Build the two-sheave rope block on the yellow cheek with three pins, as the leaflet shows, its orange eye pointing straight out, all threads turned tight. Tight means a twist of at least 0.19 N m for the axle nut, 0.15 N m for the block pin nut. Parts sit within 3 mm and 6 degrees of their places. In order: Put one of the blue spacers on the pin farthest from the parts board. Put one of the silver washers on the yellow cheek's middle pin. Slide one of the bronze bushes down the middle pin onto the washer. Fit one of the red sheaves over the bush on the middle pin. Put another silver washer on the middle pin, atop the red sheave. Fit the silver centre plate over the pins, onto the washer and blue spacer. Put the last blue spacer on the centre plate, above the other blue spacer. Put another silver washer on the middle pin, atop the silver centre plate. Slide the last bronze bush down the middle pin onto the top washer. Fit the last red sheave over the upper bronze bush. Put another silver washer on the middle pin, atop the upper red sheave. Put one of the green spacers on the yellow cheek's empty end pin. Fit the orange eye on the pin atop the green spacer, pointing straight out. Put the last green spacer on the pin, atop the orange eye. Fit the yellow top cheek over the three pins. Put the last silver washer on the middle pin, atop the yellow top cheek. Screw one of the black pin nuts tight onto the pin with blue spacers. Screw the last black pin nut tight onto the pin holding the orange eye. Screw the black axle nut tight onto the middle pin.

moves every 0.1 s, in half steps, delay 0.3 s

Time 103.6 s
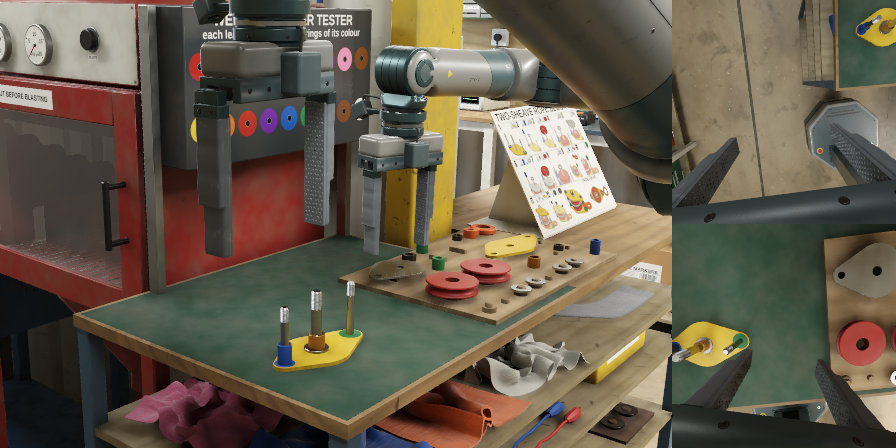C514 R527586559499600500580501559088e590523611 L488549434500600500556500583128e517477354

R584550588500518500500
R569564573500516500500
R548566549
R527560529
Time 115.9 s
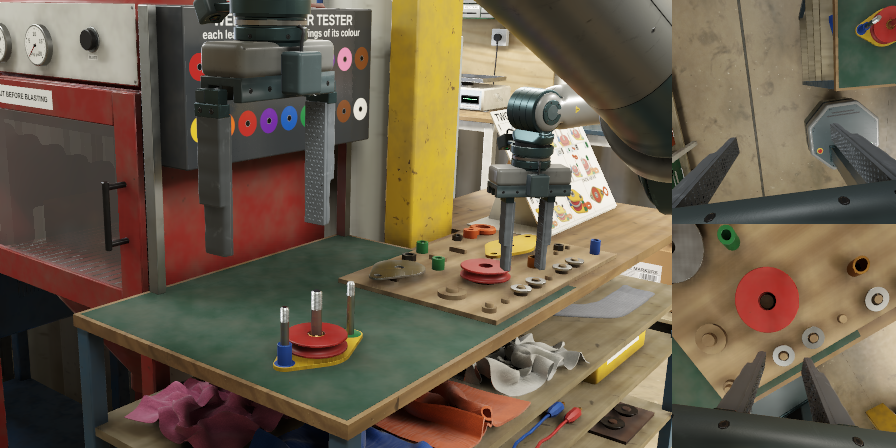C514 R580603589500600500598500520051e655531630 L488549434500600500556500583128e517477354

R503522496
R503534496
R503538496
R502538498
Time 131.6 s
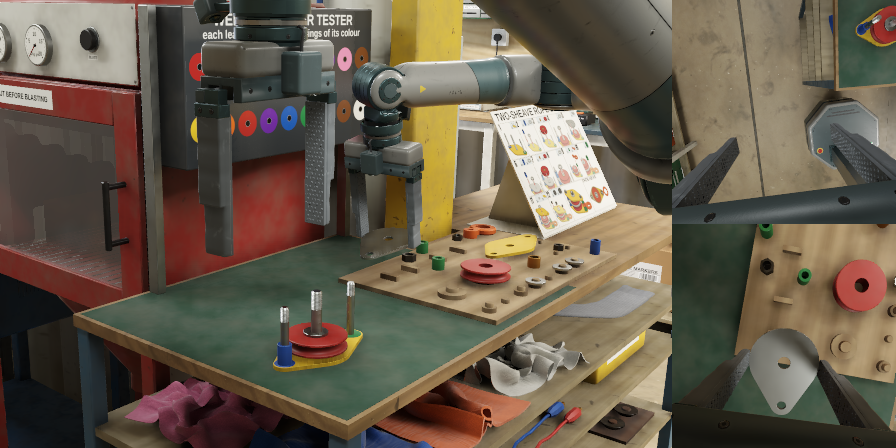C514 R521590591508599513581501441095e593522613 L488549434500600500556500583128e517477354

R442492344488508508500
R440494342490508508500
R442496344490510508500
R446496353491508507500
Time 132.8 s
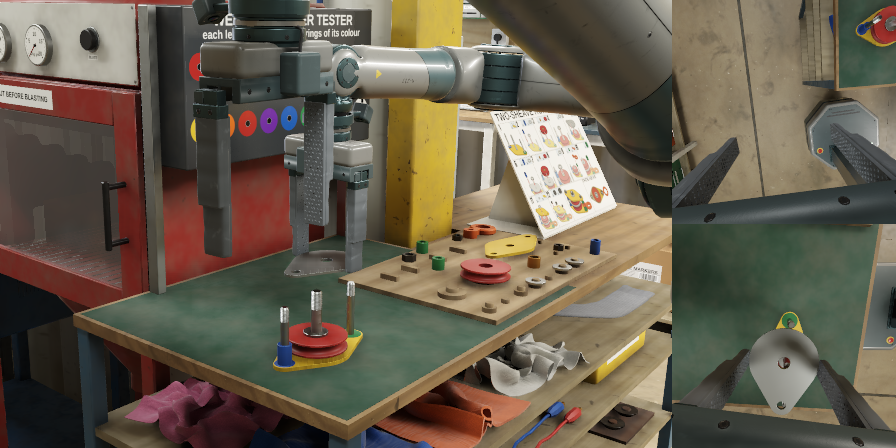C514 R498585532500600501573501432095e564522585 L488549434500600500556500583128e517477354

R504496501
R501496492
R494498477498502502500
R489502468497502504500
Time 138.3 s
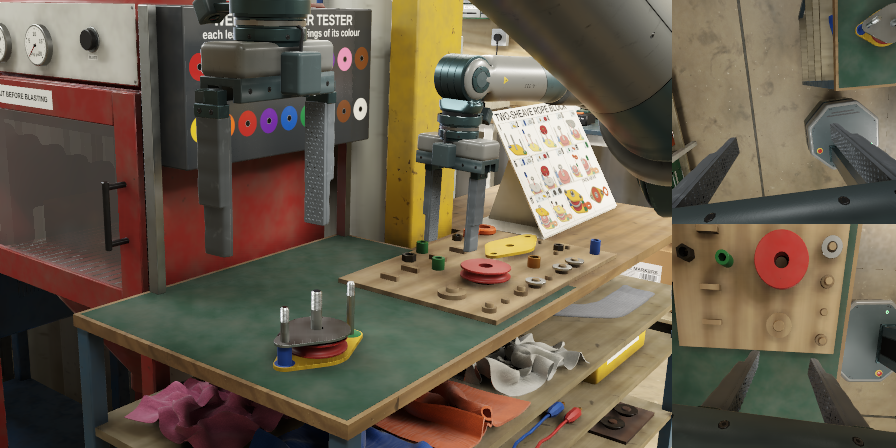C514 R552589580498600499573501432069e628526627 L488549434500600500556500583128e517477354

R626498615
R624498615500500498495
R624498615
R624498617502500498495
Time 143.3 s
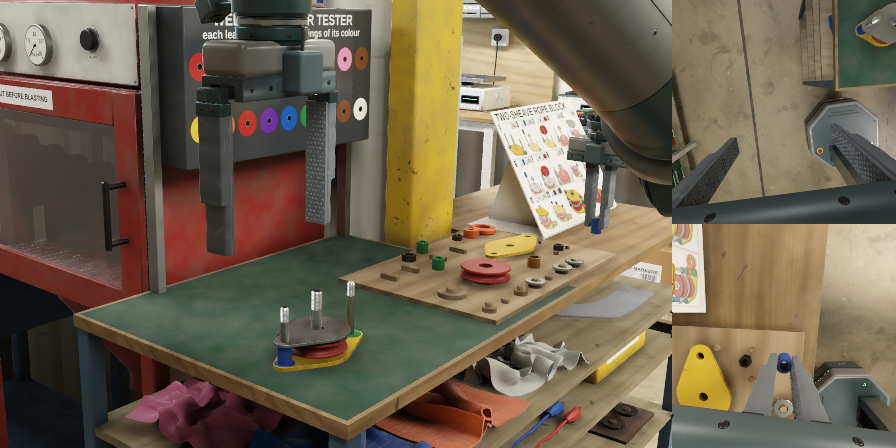C514 R627595652501600500573500432019e704525616 L489549435500600500556500583128e517477354

R384472385
R381486380
R377494377
R375496377e374500537
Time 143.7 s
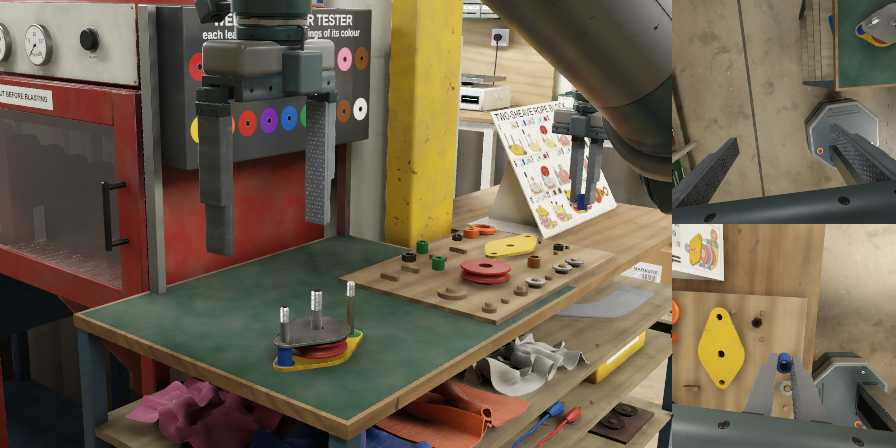C514 R615585641501600501573500432019e697524619 L489549435500600500556500583128e517476354

R375498375498498502500e363498531
R375498375e353496528
R375498375e344498522
R375498377e338498513
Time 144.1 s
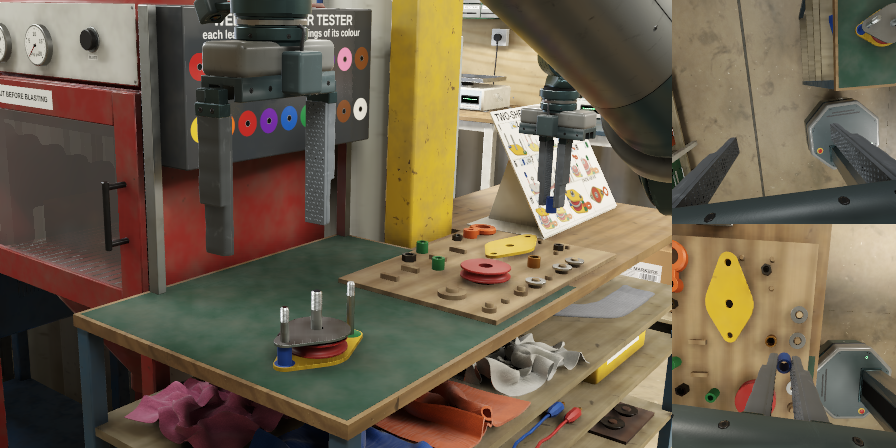C514 R593583619501600501573499432019e674524627 L489549435500600500556500583128e517476354

R375498377500500502500e331498501
R377498377e329496491
R377498377e323498478
R377496375500498502500e323496466
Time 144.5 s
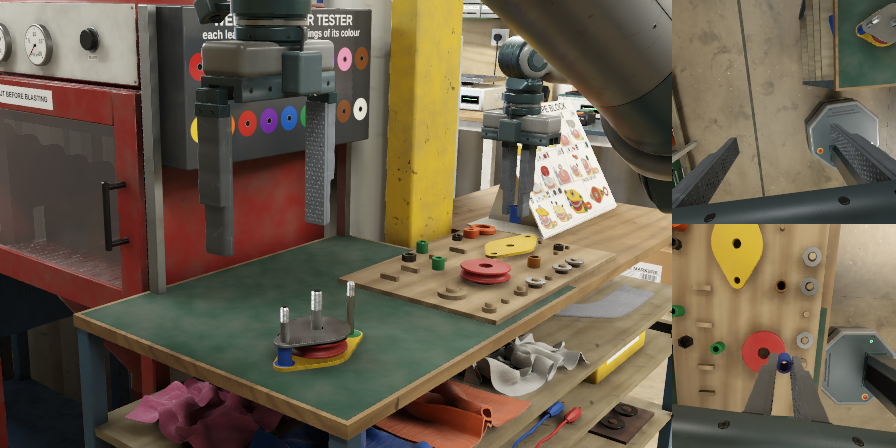C514 R573583600501600500574499432019e648523630 L488549434500600500556500583128e517476354

R377498375e325494454
R377498377
R377498377
R377496377
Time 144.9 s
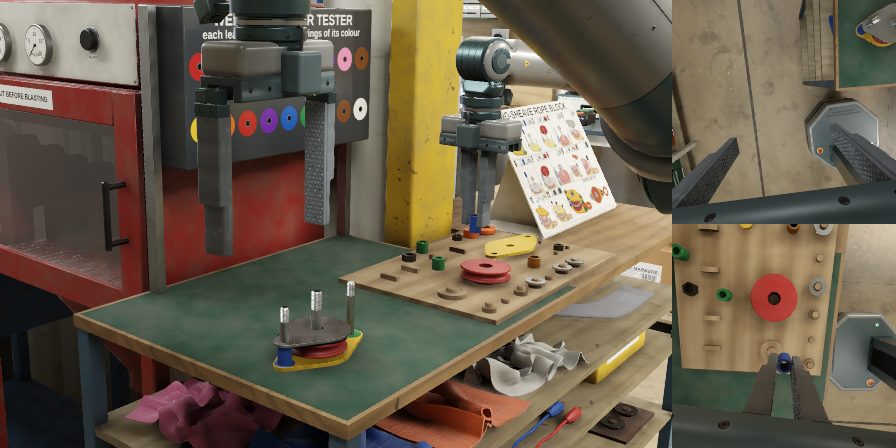C514 R553583580501600500574500432019e620522625 L488549434500600500556500583128e517476354

R377498377
R377498377
R377498379
R377498379499498504500
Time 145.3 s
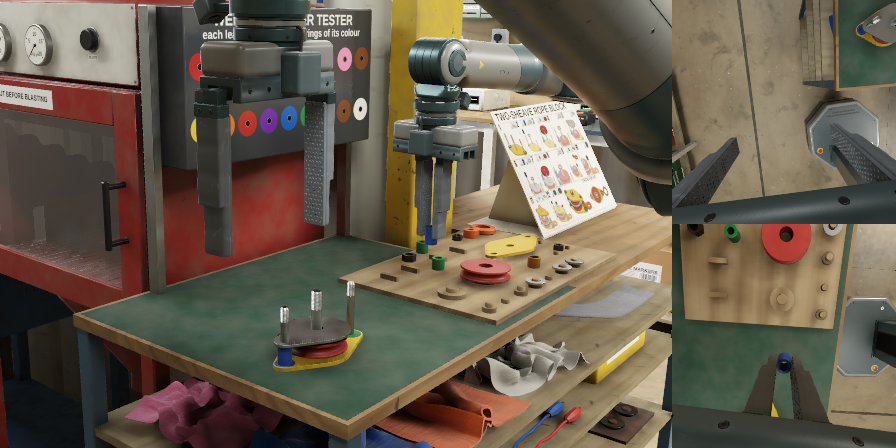C514 R533583561501600500574499433019e594522614 L488549434500600500556500583128e517477354

R377498379
R377498379
R378498382
R387502389
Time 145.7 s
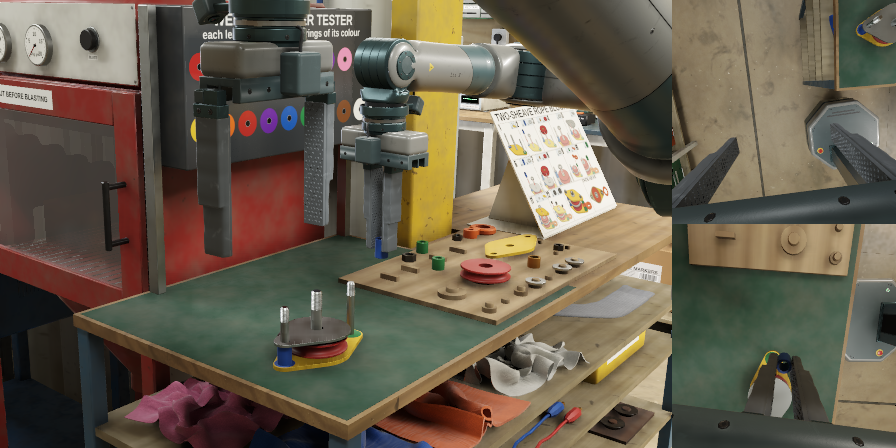C514 R513583541501600500574499433019e573522596 L488549434500600500556500583128e517476354

R397506401
R420514423
R442518445
R469516470
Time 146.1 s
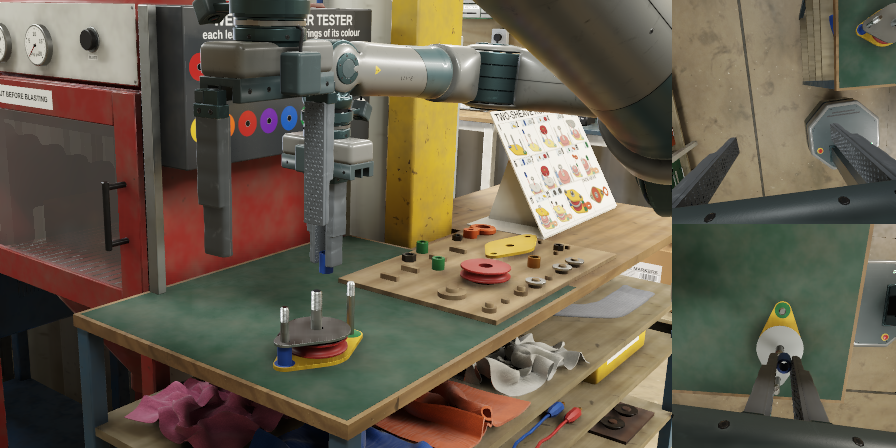C514 R494583522501600500574499433019e557521575 L488549434500600500556500583128e517476354

hold
hold
hold
hold
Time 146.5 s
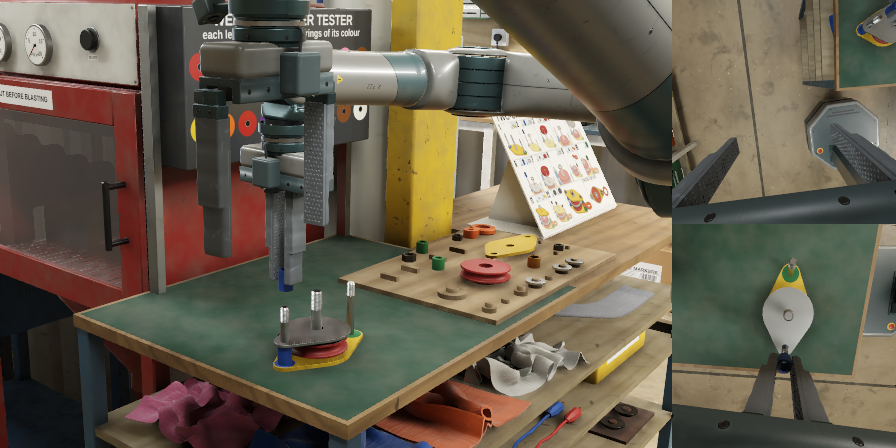C514 R484586513500600500575500433019e552523565 L488549434500600500556500583128e517476354

hold
hold
R504498503
R505498505
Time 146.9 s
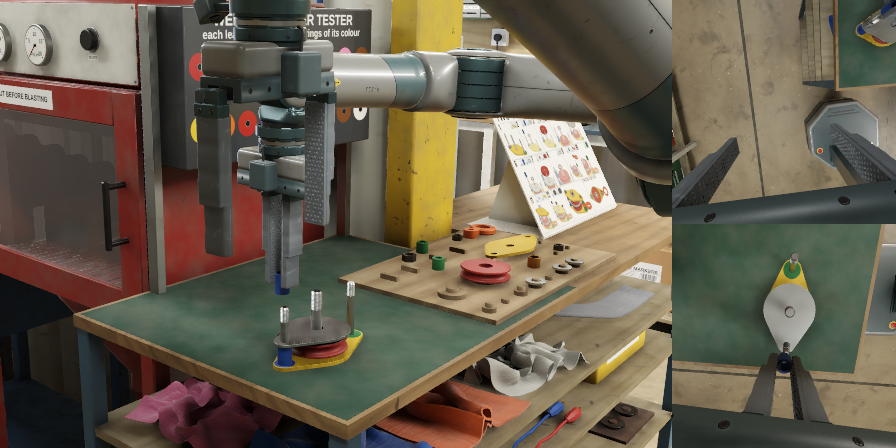C514 R484586513500600500575500433019e552523565 L488549434500600500556500583128e517476354

hold
hold
hold
hold
R507508497
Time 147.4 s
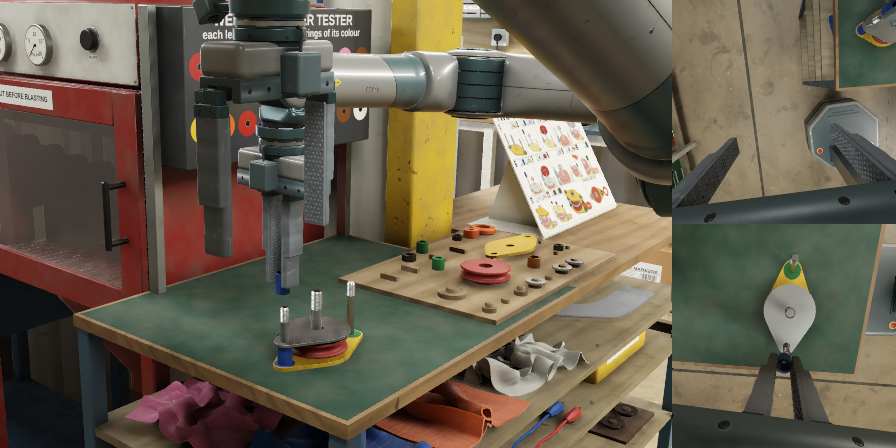C514 R484587513500600500575500433019e552523565 L488549434500600500556500583128e517476354

R507518495500500498500
R509526495
R507528497
R504528499
R504532501
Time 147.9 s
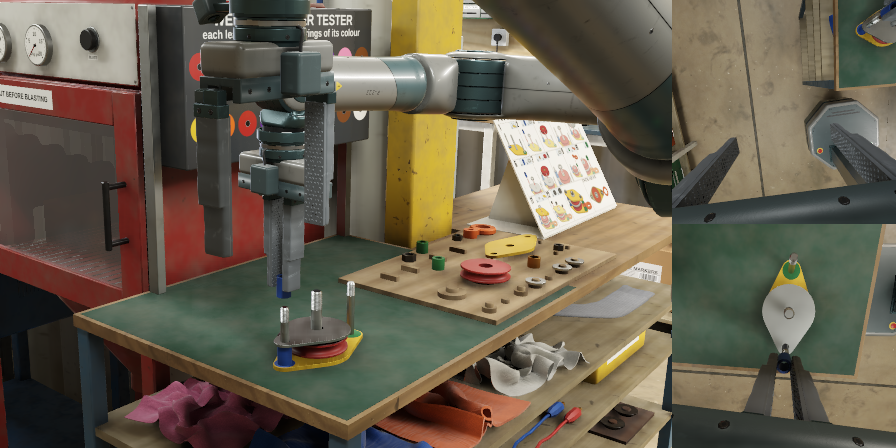C514 R485589513500600500575500433019e552524565 L488549434500600500556500583128e517476354

R504542501
R504554501
R504556501
R502548500500500500511
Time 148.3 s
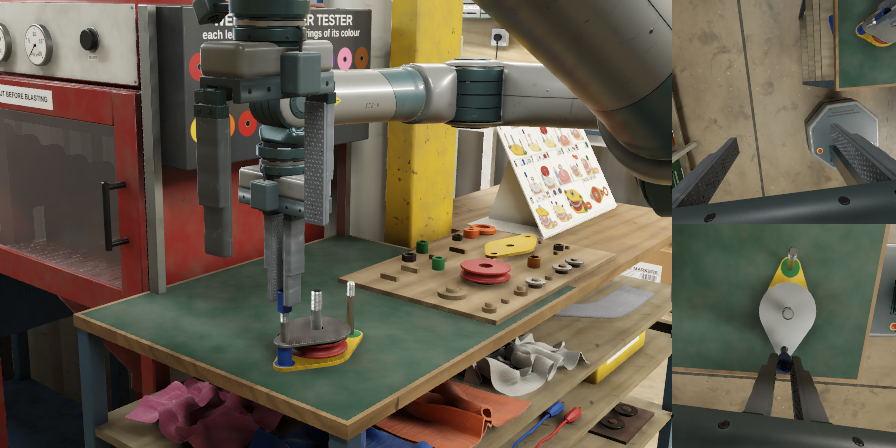C514 R485594512501600500575500433019e552527565 L488549434500600500556500583128e517476354

R502530500
hold
hold
hold
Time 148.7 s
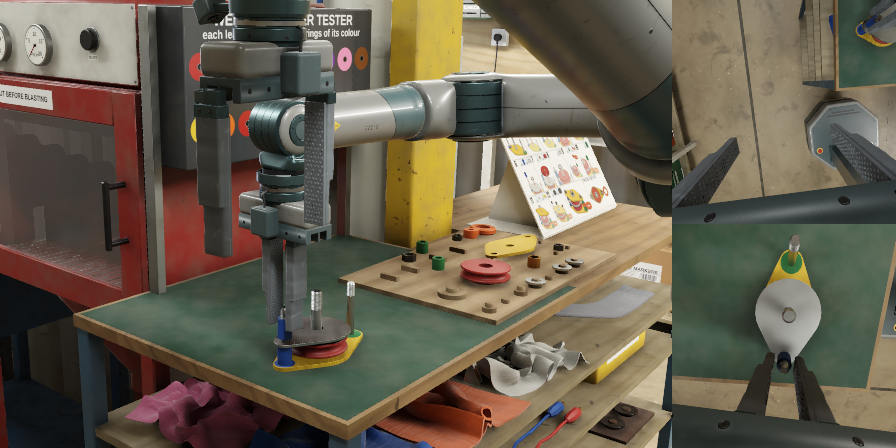C514 R485603513501600500575499433030e552532564 L488549434500600500556500583128e517476354

hold
R504482501
R508462503
R522436516
R541424531500500502503
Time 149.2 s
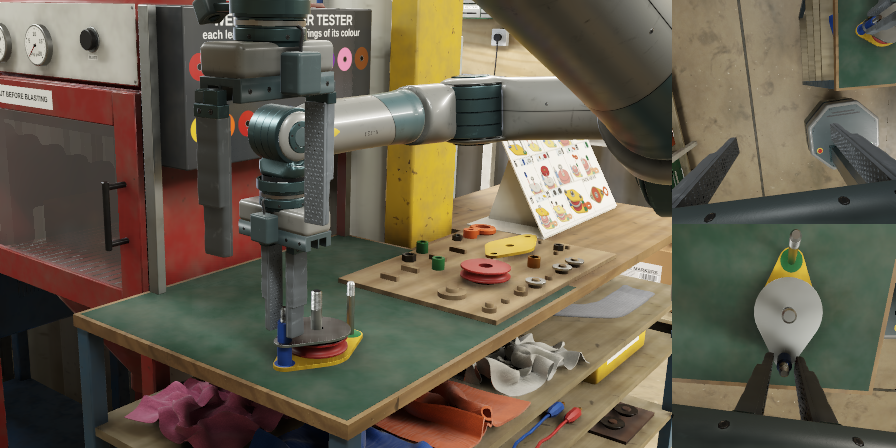C514 R485603512501600500575499433030e552532564 L488549434500600500556500583128e517476354

R571432559
R598450582
R619472600
R630486608500500498504
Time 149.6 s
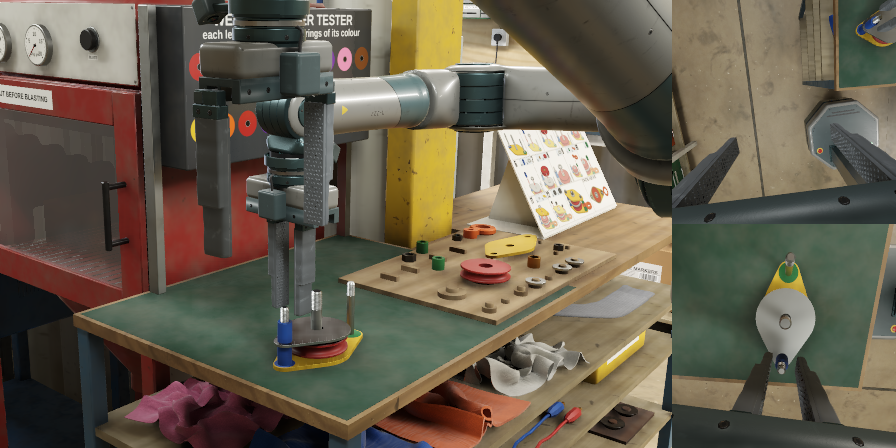C514 R490593516500600500575500433033e555526571 L488549434500600500556500583128e517476354

R633494610
R636498609
R636500609
R635500611500500498504
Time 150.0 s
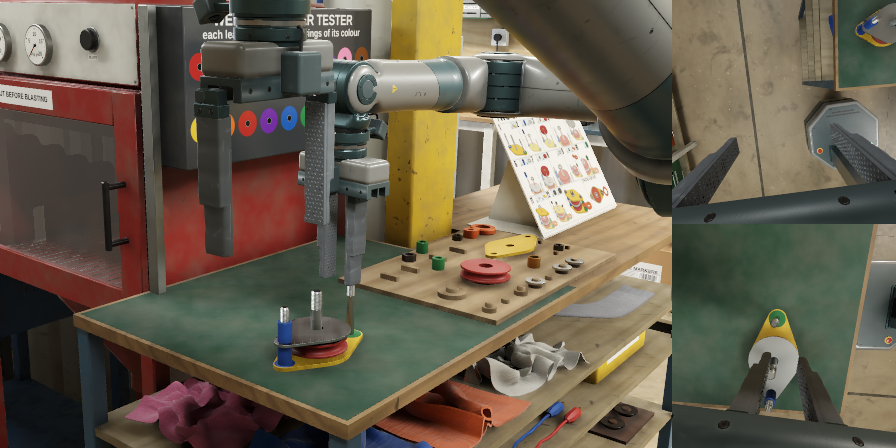C514 R508590533499600500575501434037e569525592 L488549434500600500556500583128e517476354

R635500611
R635500612e644498594
R637500611
R637500611500500498504
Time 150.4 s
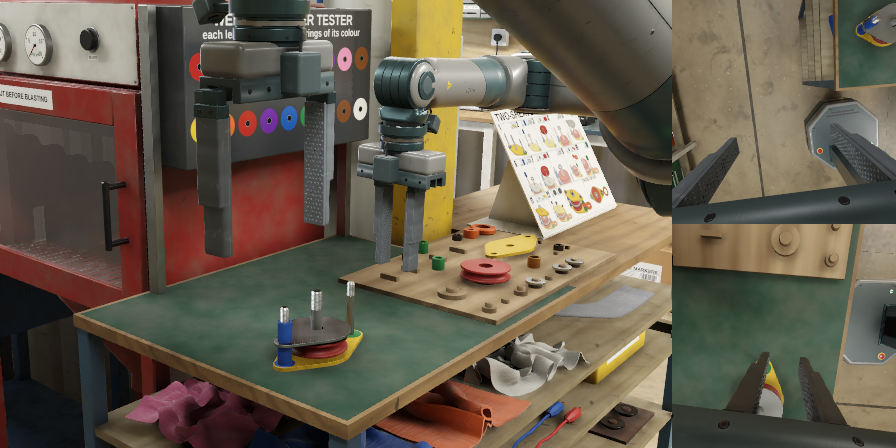C514 R529590550499600501575501434041e589526610 L488549434500600500556500583128e517477354

R635500611
R635500611
R634504608
R630506606500500498504e679500533
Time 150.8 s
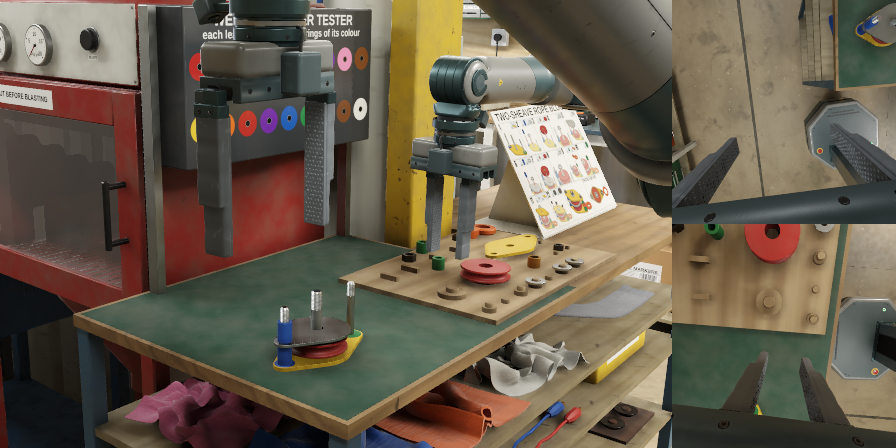C514 R550590568499600501575501434045e614525624 L488549434500600500556500583128e517477354

R626514603e674502518
R619522598e669504509
R609538588e649512497
R593550575500500500500
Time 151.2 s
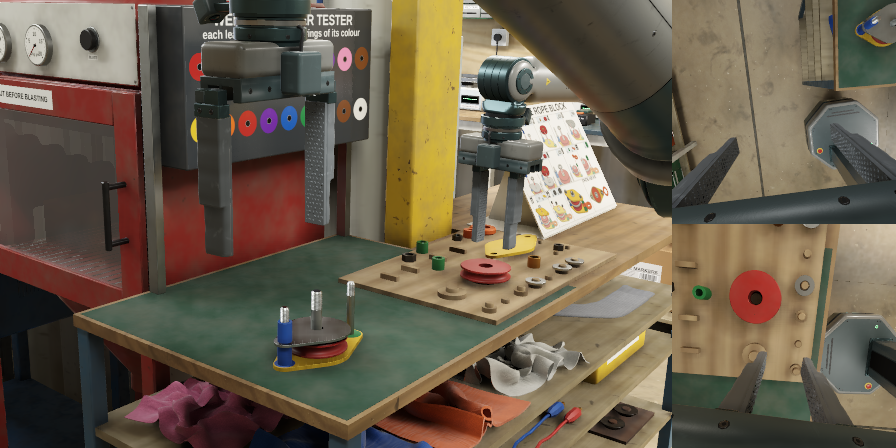C514 R570591585499600500575501434049e643526630 L489549434500600500556500583128e517477354

R566556554
R543554534
R520540516
hold
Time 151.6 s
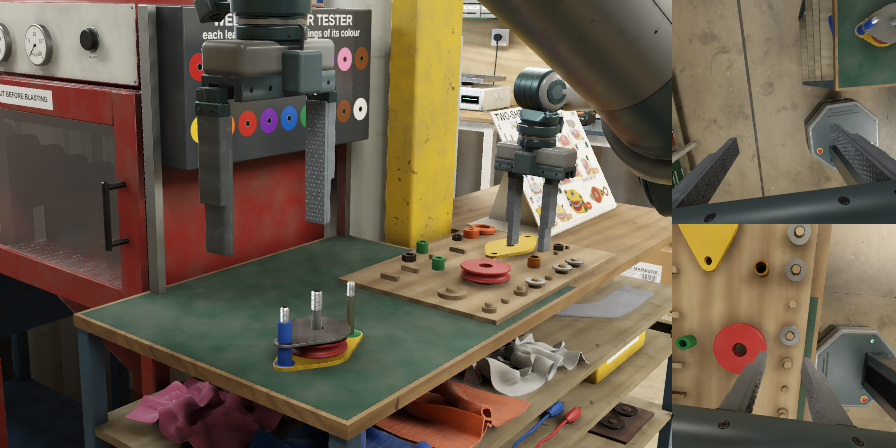C514 R586598598499600500575501434049e665528629 L489549434500600500556500583128e517477354

hold
hold
hold
hold
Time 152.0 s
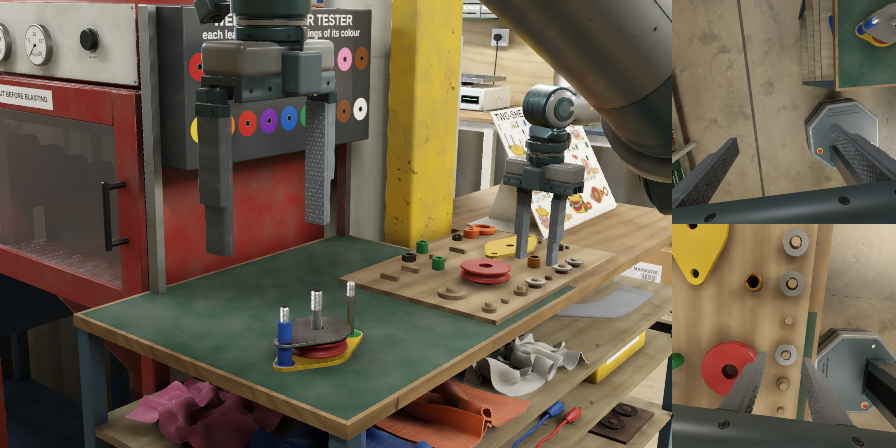C514 R588603600499600500575501434049e669530628 L488549434500600500556500583128e517476354

R502498500
R502502500
R504512499500500498500
R504524499
R504534499
R502538498
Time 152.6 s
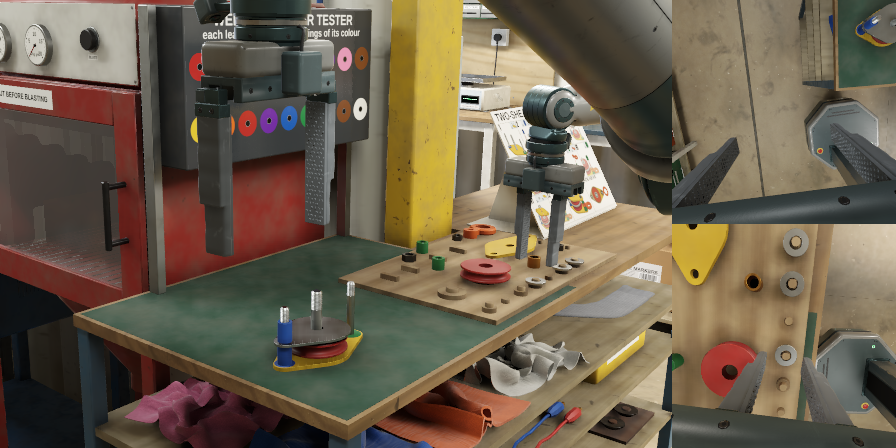C514 R588603600499600500575501434049e669530628 L489549434500600500556500583128e517476354

R502536498
R502528498
R502516498
hold
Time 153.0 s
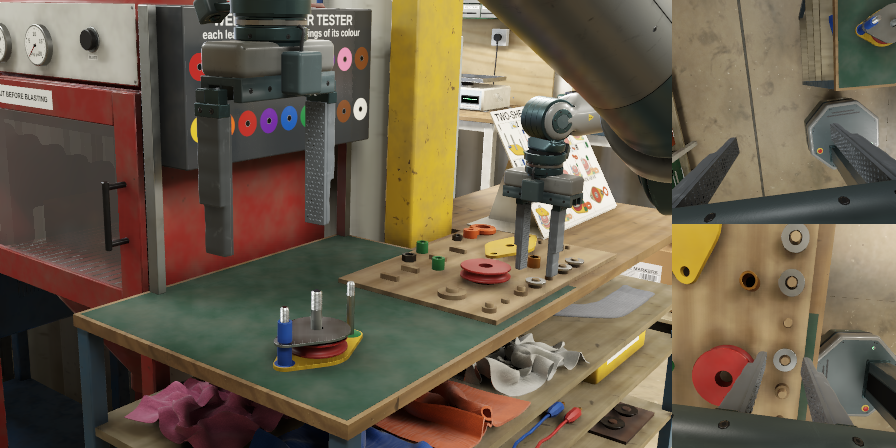C514 R588608600500600500575500434049e668532628 L489549434500600500556500583128e517476354

hold
R502500498500500500477
hold
hold
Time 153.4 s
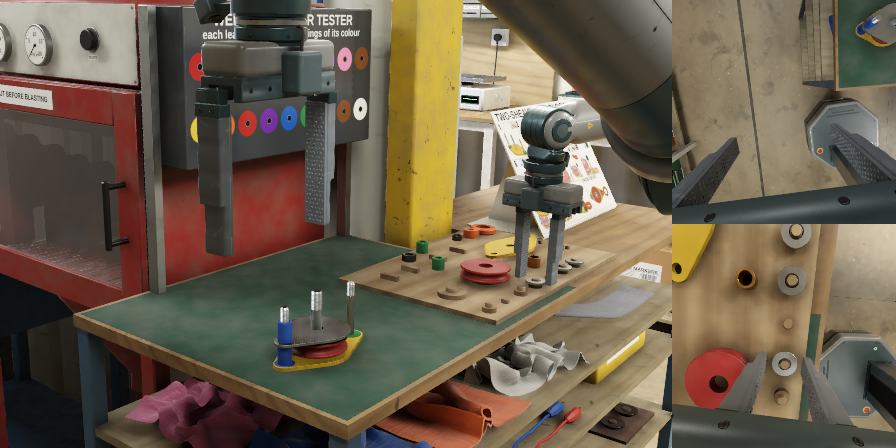C514 R589611600500600500575500434049e668533628 L489549434500600500556500583128e517476354

R500498500
hold
R500498500500500500492
hold
hold
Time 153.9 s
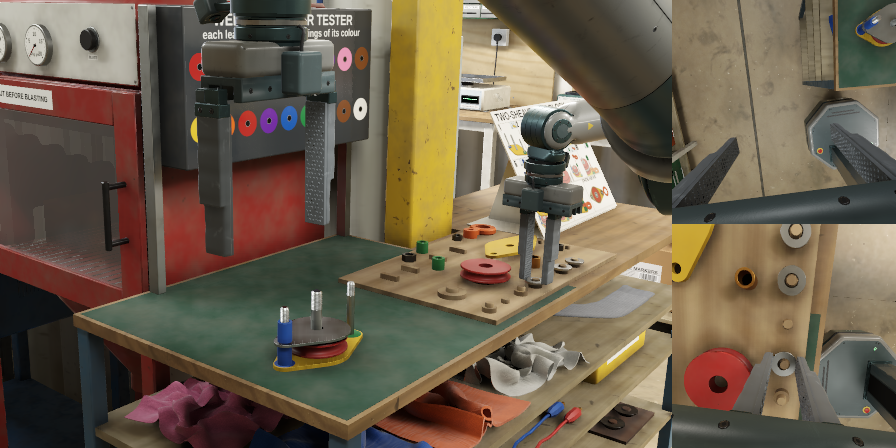C514 R589612600500600500575500434032e668533628 L489549434500600500556500583128e517476354

hold
hold
R500498498
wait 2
R500478500
R498456502
R494424499
R487402492e485460506
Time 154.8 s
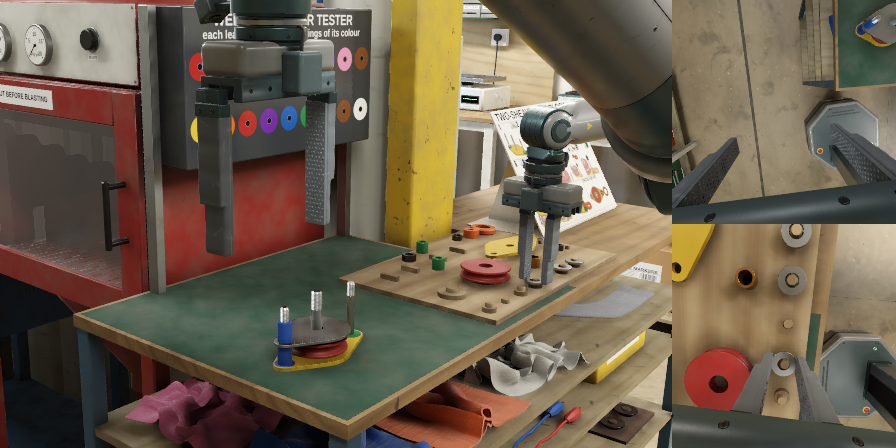C514 R588612600501600500575500434032e667533628 L489549434500600500556500583128e517476354

R468392474
R445394454
R417412431
R397434415500502500500
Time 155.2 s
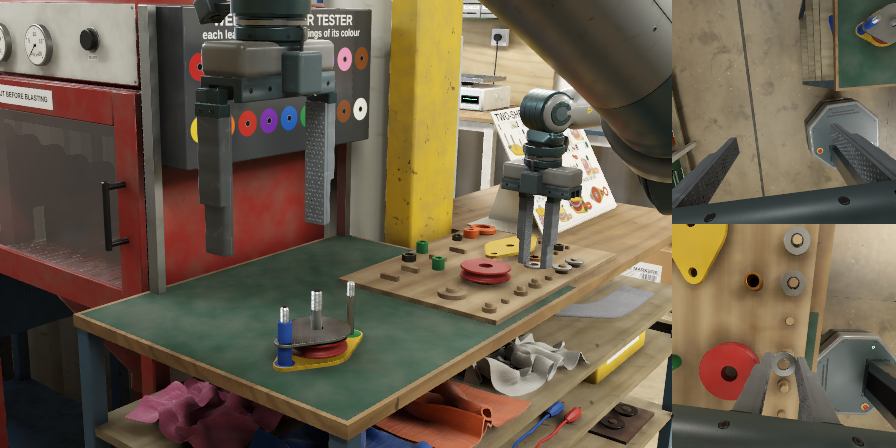C514 R587602600500600500575500434032e667530629 L489549434500600500556500583128e517477354

R381460402
R374480395
R368490392e315492468
R367496390500502502500e319494457
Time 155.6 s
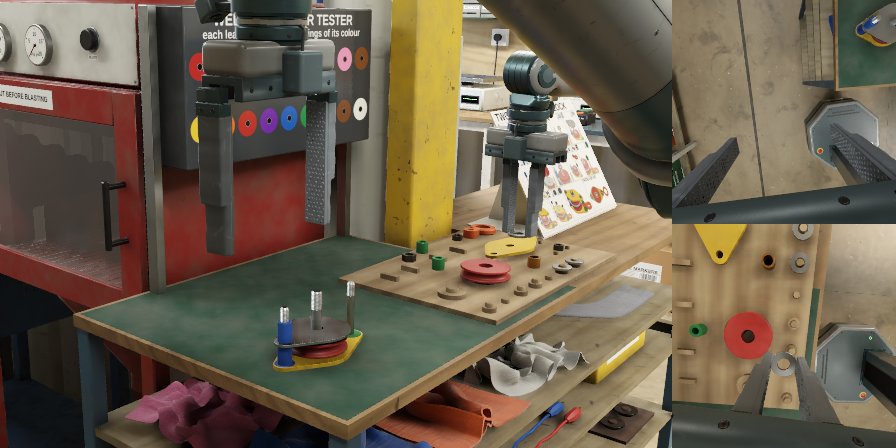C514 R576587591500600500575500434032e651524630 L489549434500600500556500583128e517477354

R367496390e327490446
R367498390
R366498392500502502500
R366498392
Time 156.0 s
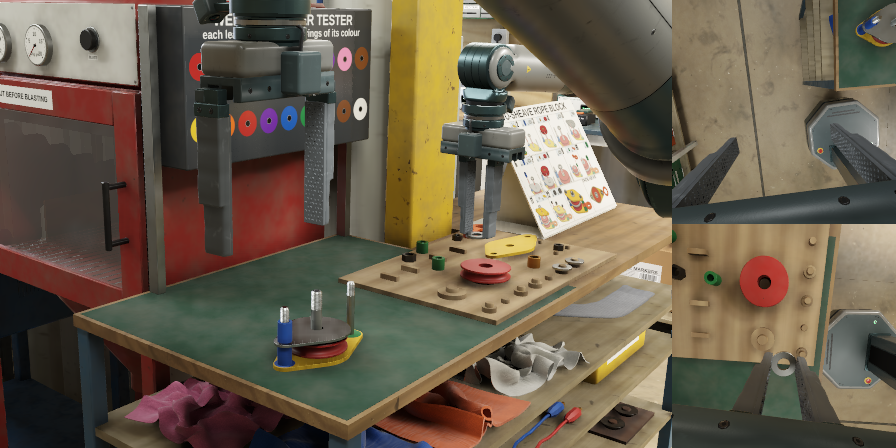C514 R553585572501600501574500433032e615522624 L488549434500600500556500583128e517476354

R366498394
R368500394499502504500
R372502397
R375502399
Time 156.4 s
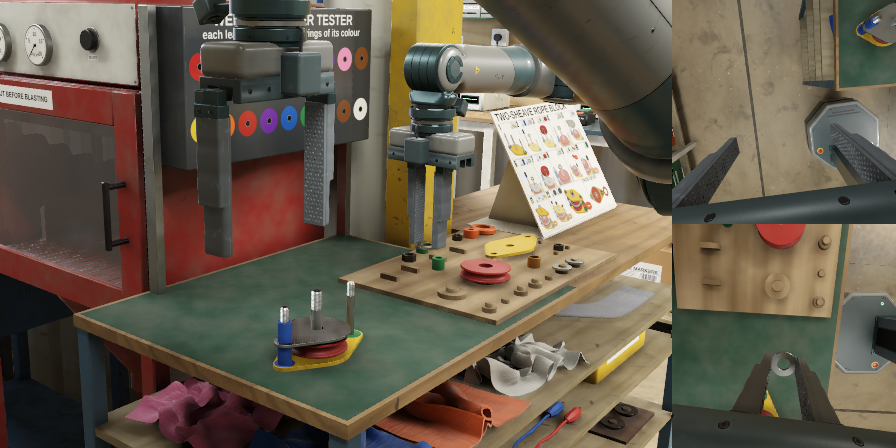C514 R531585555501600501573499432032e589522610 L488549434500600500556500583128e517477354

R384506407
R393508415500502502500
R414514432
R437516451
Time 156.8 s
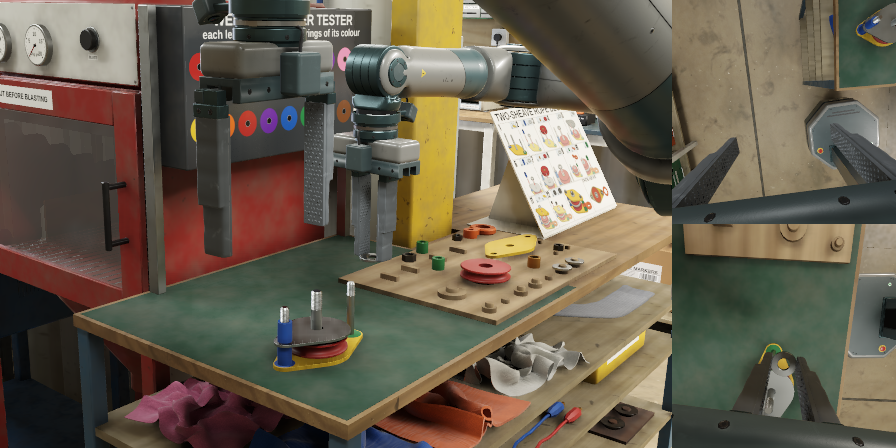C514 R512585540501600500573500431032e574522598 L488549434500600500556500583128e517476354

R466514474
hold
hold
hold
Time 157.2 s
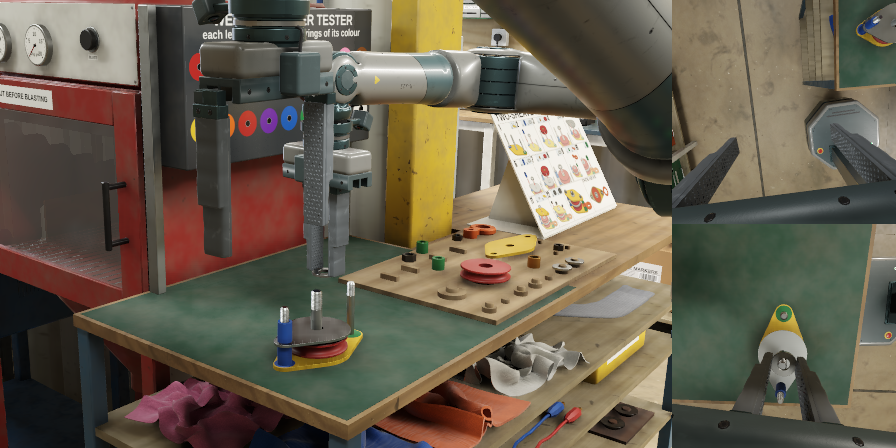C514 R496588527501600500572500431032e561523581 L488549434500600500556500583128e517476354

hold
R502498500
R504502501
R506512501
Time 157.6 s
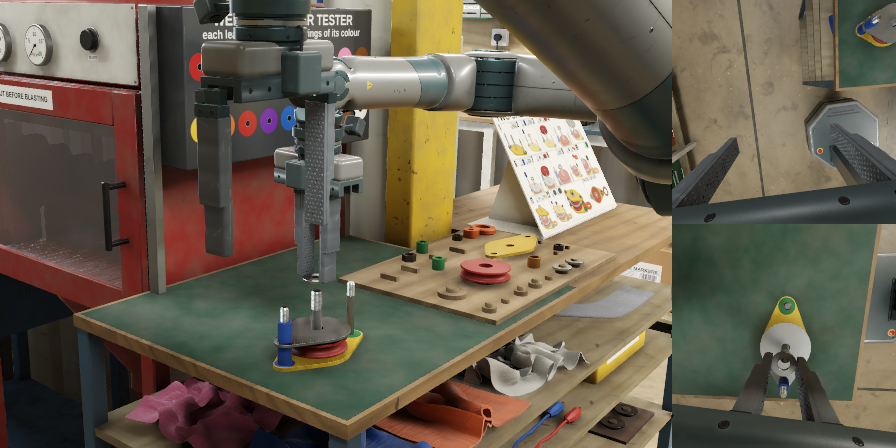C514 R495589526500600500572500431032e561524581 L488549434500600500556500583128e517476354

R508520501
R508524501
R506526501
R504532501
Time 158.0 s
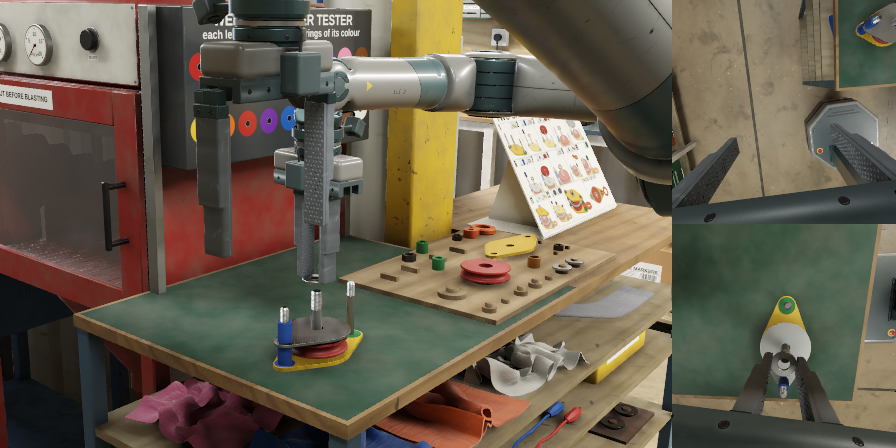C514 R495589526500600500572500431032e561524581 L488549434500600500556500583128e517476354

R502544500
R502558500
R502562500
R504554501
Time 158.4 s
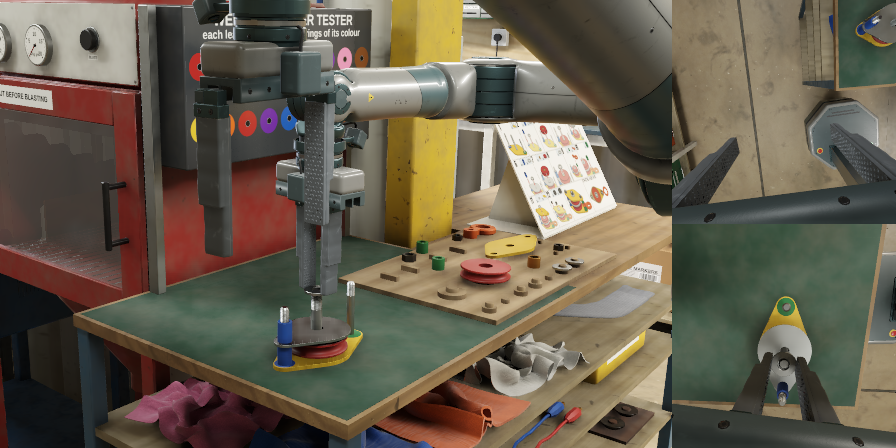C514 R496594526500600500572500431032e561528581 L488549434500600500556500583128e517476354

R504538501500500500514
R504520501
hold
hold
